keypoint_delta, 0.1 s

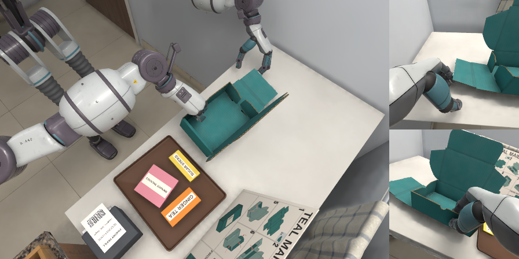R 3 737 445, 14 96 23, 74 5 -68, 0, tips 23 48 152, 30 66 155, 7 64 154. L 214 778 666, -35 87 -36, -89 -18 42, 55, tips 21 -21 153, 29 -97 155, 6 -95 155. Base. Camera 820, 0 89 45, 100 0 0

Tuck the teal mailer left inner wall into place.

R483530518516502485516498485t503533485i498476489m500488493 L497502497495499502503501498t500500500i500501500m500500500 B500500500
